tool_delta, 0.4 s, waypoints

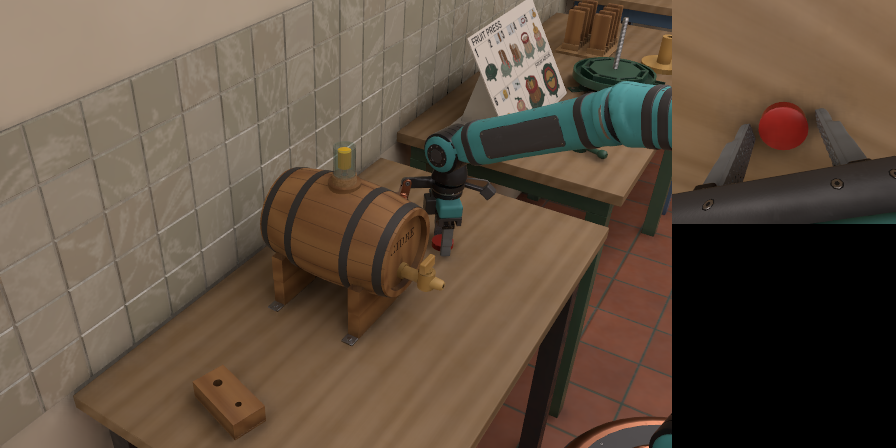R 224 885 1252, 0 100 0, 6 0 -100, 64. Camera 898, 0 56 83, 100 1 0

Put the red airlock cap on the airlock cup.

R500500500500500500445
